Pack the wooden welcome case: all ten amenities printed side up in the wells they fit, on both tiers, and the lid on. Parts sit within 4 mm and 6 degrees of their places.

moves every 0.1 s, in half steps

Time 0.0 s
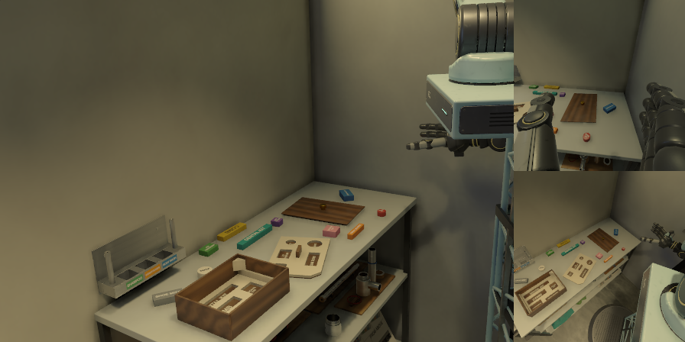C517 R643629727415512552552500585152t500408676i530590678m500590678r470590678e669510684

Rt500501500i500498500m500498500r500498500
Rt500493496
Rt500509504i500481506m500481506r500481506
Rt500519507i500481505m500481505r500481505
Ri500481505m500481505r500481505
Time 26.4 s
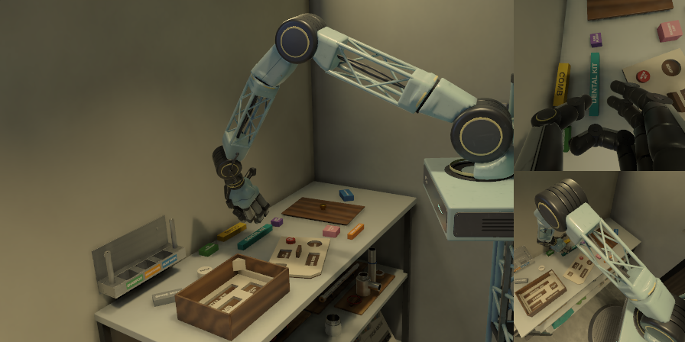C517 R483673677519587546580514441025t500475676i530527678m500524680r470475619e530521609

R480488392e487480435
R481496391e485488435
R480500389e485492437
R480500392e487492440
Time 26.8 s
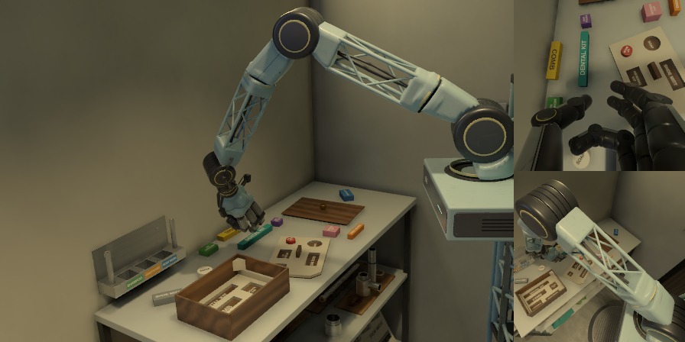C517 R479672653519587546580513441025t500475676i530527678m500524680r470475619e527517595

R481500391e489496442
R481500391499502499500e490498443
R481500391
R480500392
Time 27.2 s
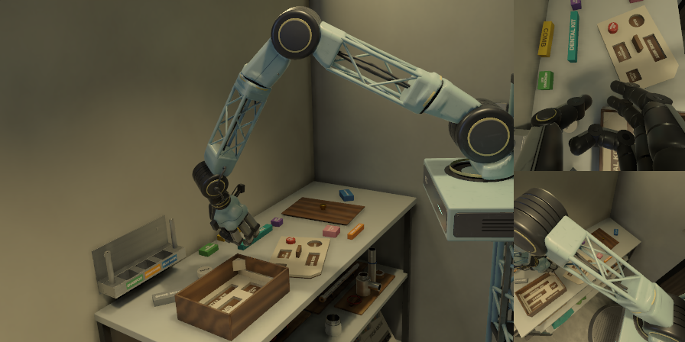C517 R475671629520587545579513440025t500475676i530527678m500524680r470475619e525516582

R481502391
R481502391
R480506392
R480514392e489516442
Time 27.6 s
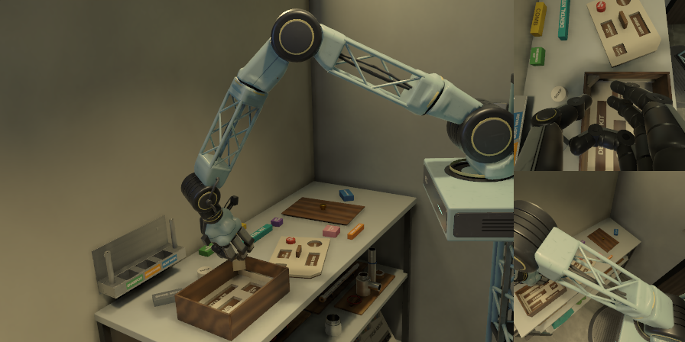C517 R470672605520587545579513440025t500475676i530527678m500524680r470475619e523517570

R483528398e483528442
R484544410e479540451
R490560443e475550468
R496566476e476552484
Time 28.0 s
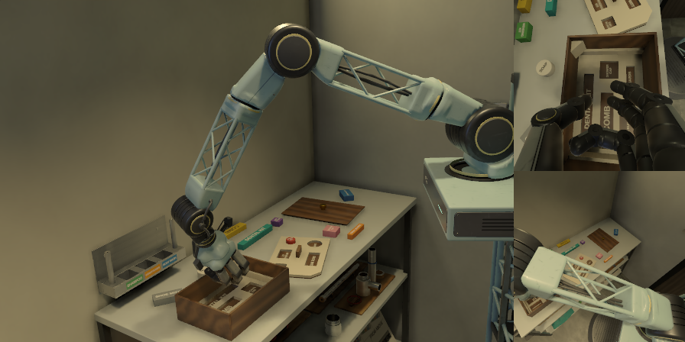C517 R467681587521587545579512440025t500475676i530527678m500524680r470475619e518526560

R500552494e483540494
R500532500
R500516500
R500508500
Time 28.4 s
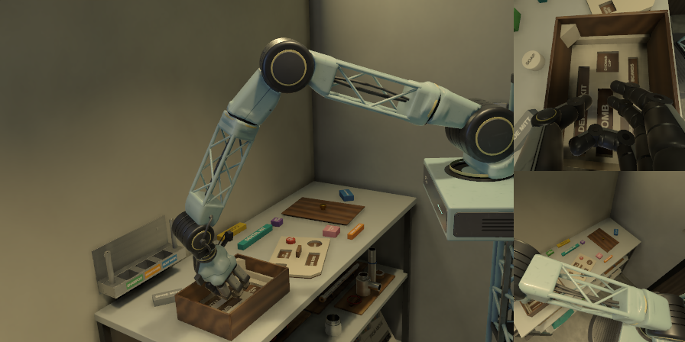C517 R467689586521587545579512440025t500475676i530527678m500524680r470475619e516532559

R499504501
hold
hold
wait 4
Rt500492500m500502499
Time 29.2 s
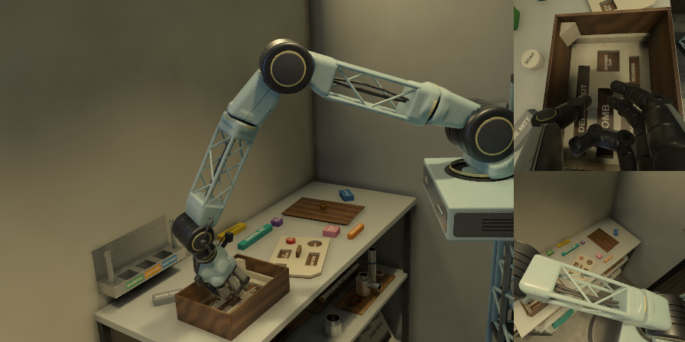C517 R467690586520587545579512440025t500475676i530527678m500524680r470475619e515533559

Rm500504499
Rt500492500m500503499
Rt500495500m500501499
hold
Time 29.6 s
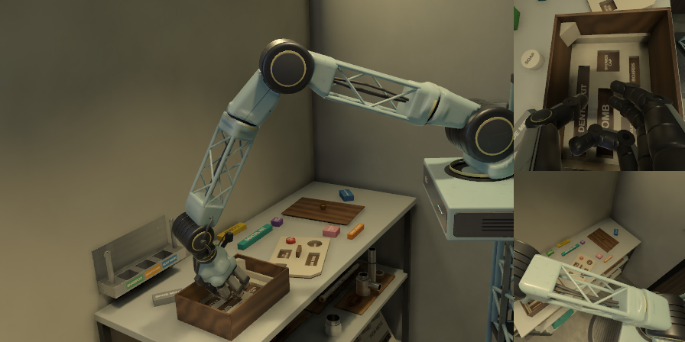C517 R467690586520587545579512440036t500467676i530527678m500527679r470475619e515533559

hold
hold
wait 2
R501480501
R501458504
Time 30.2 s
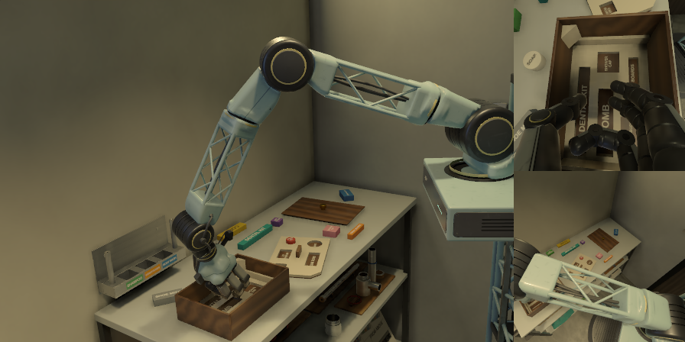C517 R467687586520587545579512440037t500466676i530527678m500526678r470475619e516531559

R505436523499500501500
R510430546
R514440572496500501500
R518458591496500501500e524456552
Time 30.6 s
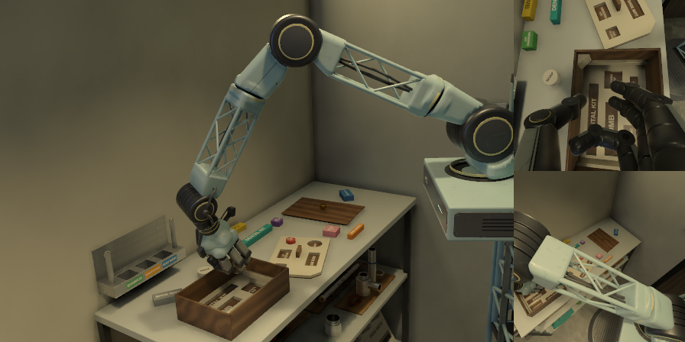C517 R469674598519588543579512440037t500466676i530527678m500526678r470475619e522519566

R520476602497500503500
R519486604497498503500
R520494605497498503500
R520498605497500503500
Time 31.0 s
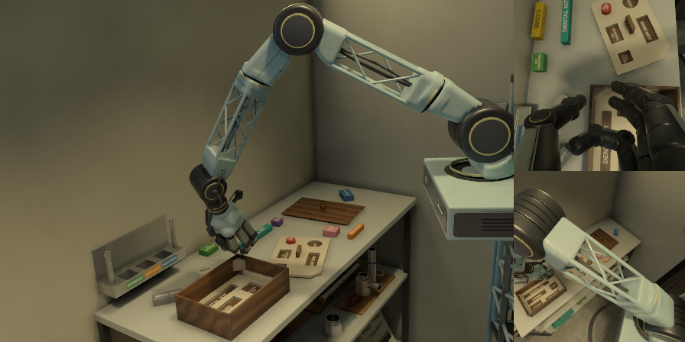C517 R473672620517590541579513441037t500466676i530527678m500526678r470475619e525514579

R520500605497500503500
R520500605496498501500
R520500605496498501500e517498564
R520500605496498504500e518498560
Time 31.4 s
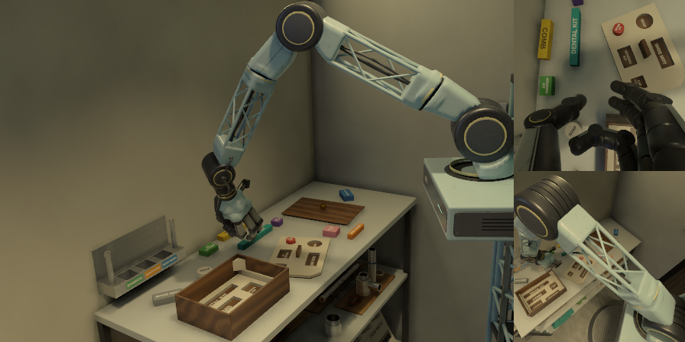C517 R478672643515591539580512441037t500466676i530527678m500526678r470475619e529513594

R519498604
R520498605497498503500
R520502605496498504500
R520504605
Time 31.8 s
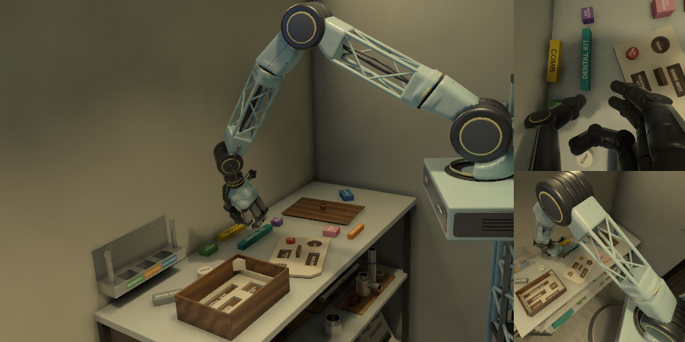C517 R482672666512592536580512442037t500466676i530527678m500526678r470475619e534514609

R519508604497498503500
R519518601496498504500
R519536595e515538565
R515550582497500503500e506548555
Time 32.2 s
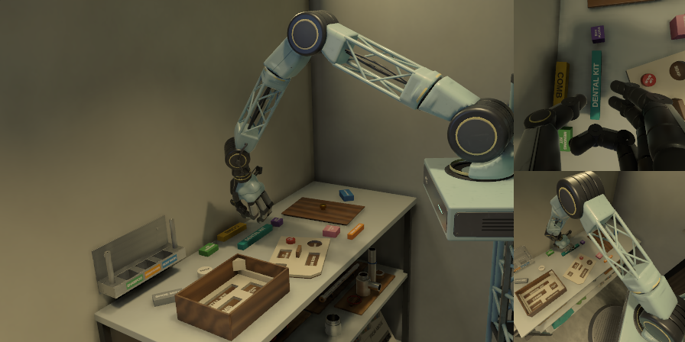C517 R486677688511593534581512442037t500466676i530527678m500526678r470475619e539520625

R509560555
R505560531500498503500
R504548513
R501528501
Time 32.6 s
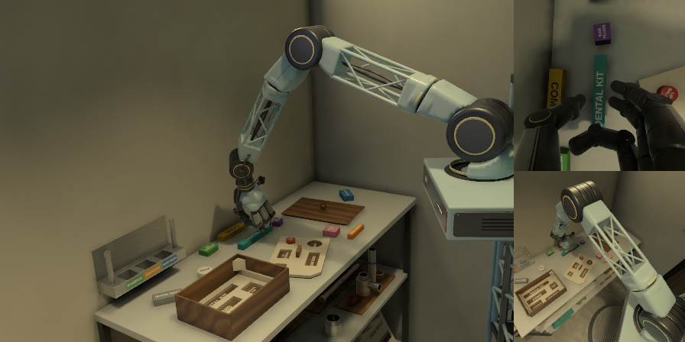C517 R487689694510594533581512442037t500466676i530527678m500526678r470475619e538530632

R500516497
R499508499
hold
hold
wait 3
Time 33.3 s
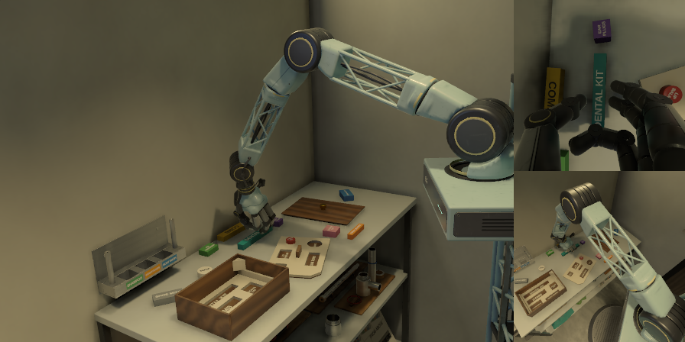C517 R487690694509594534581513443037t500466676i530527678m500526678r470475619e537532632

R499514499
R499528499
R500532500
R500524500
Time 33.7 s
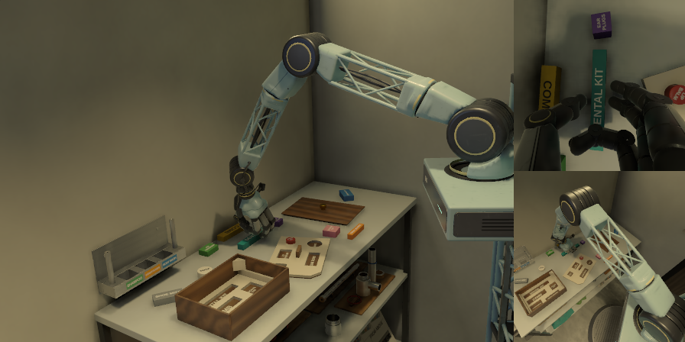C517 R487695694509594534581512442037t500466676i530527678m500526678r470475619e535536633

R500512500
hold
hold
hold
Rt500506500m500497501
